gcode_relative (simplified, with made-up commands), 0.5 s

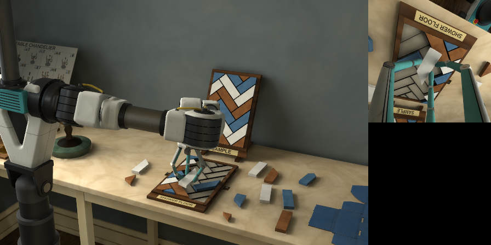R 407 -384 59, 11 8 -99, 12 99 9, 35, tips 0 -30 199, 15 14 197, -15 14 197. Base. Camera -964 -1072 916, 82 42 -38, 46 -89 0

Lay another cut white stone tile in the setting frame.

G91 G1 X-16.9 Y-48.0 Z-6.6 A3.3 B2.1 C-25.5 S19.8
